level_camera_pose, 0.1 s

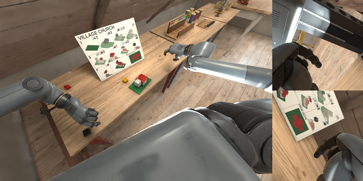R 239 404 541, 4 85 53, -78 -31 55, 36, tips 17 10 123, 27 82 125, 6 43 75, -13 41 66. L -198 445 130, 47 87 17, -67 23 70, 35, tips 17 -11 124, 27 -81 125, 6 -43 75, -13 -40 66. Camera 532, 0 84 54, 100 0 0
R560601385504585553422469555036t500500500i500500500m500500500r500500500 L451611282547587517433523570035t500500500i500500500m500500500r500500500

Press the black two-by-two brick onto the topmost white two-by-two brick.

Rt499500500r500500499 L441614273548585521435518574035
